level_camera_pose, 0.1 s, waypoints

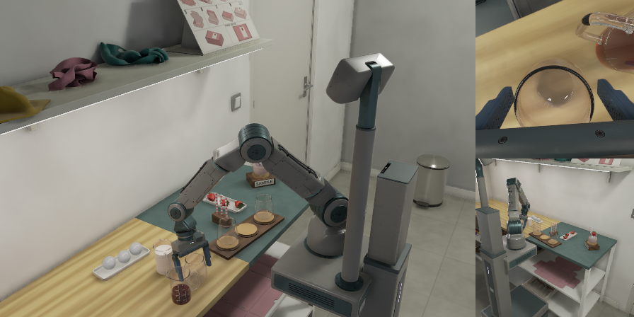R -167 971 1211, 17 96 -20, -76 0 -65, 104. Base. Camera 1015, -1 42 91, 100 2 0
R458743553517596480424500435104 B500500500

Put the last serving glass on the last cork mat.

R459745552517597481424500435104
